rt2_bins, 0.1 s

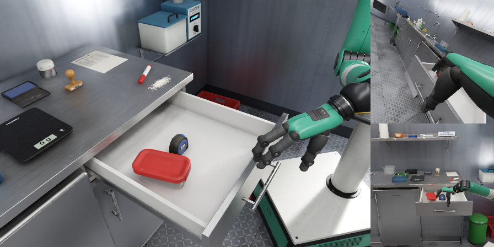R 466 311 157, 34 2 -94, 94 -2 34, 111, tips 21 -8 154, 30 123 155, 6 124 155. Camera 771 727 660, -12 -77 -62, -98 18 -4

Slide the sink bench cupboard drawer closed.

0 111 134 125 128 128 117 16 128 128 128 128 128 128 128 128 128
